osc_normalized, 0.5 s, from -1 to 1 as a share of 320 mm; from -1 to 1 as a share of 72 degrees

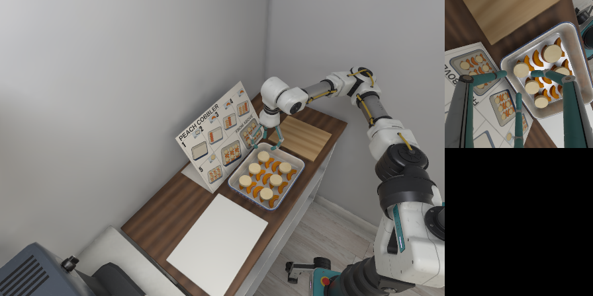R 464 -390 123, 8 -3 -100, -11 99 -4, 62, tips 0 -38 200, 33 19 199, -32 18 199. Base. Camera 404 347 989, 21 -60 -77, -97 -24 -7

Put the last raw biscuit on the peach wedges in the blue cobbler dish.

[0.001, 0.000, 0.066, 0.013, 0.029, 0.000, 0.29, 0.000, 0.000, 0.000, 0.000, 0.000, 0.000, 0.000, 0.000, 0.000, 0.000, 0.000, 0.000]
